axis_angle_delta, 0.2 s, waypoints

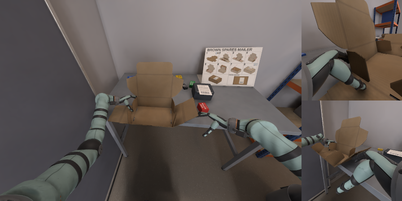R 513 -123 66, -19 72 -67, 86 46 24, 81, tips 13 -10 103, 18 90 104, 3 90 105. L 627 256 25, -6 -74 -67, -91 31 -26, 74, tips 14 5 104, 18 -82 105, 4 -82 105. Base. Head 14 31. Camera 181 20 497, 72 21 -66, 24 -97 -5

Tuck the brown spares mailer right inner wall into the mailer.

right position: 0.3 3.6 0.7; rotation: 0.45 -0.86 -0.27 18.9; thumb: 0.0 0.1 0.0; index: 0.0 0.1 0.0
left position: -0.1 0.1 -0.6; rotation: -0.55 -0.83 0.01 0.9; gripper: 7.8; thumb: -1.9 0.2 -0.4; index: 0.0 -0.1 0.0; middle: 0.0 0.0 0.0
base: 0.0 0.0 0.0
head: 0.2 0.6
